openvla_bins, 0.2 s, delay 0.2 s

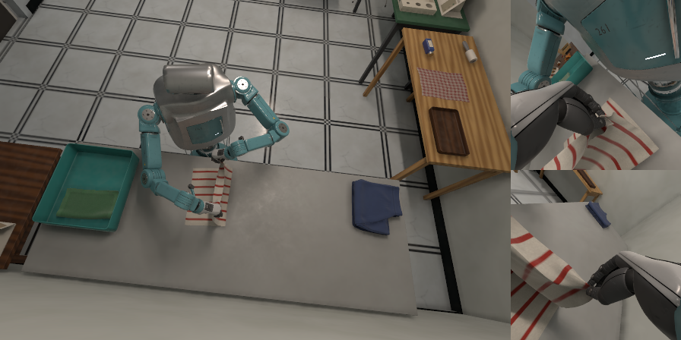R -201 214 1178, -7 46 89, 99 11 2, 0, tips 17 42 123, 22 55 125, 5 53 124. L -191 -53 1312, -6 38 92, 99 12 2, 0, tips 16 -41 124, 22 -55 125, 5 -53 124. Base. Camera 2195, 6 -38 -92

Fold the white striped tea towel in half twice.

140 129 131 127 128 128 0 128 128 128 128 128 128 128 128 128 139 130 131 128 128 128 0 128 128 128 128 128 128 128 128 128 128 128 128
